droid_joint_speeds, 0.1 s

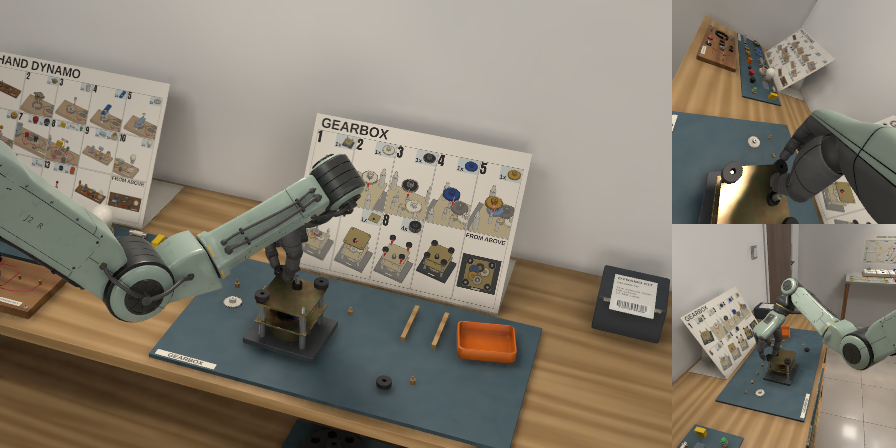R joints 45 33 76 40 -107 -80, 565 -313 982, 1 1 -100, 68 73 2, 12, tips 20 35 149, 20 79 150, 8 54 76, -14 52 67. Torso joints 736. Camera -777 -712 1944, 83 19 -53, 25 -97 4

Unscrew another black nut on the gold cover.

[0.02, -0.15, 0.29, -0.01, 0.13, 0.37, 0.87, 0.000, 0.000, 0.000, 0.000, 0.000, 0.000, 0.000, 0.000, 0.000, 0.000, 0.000, 0.000, 0.000]
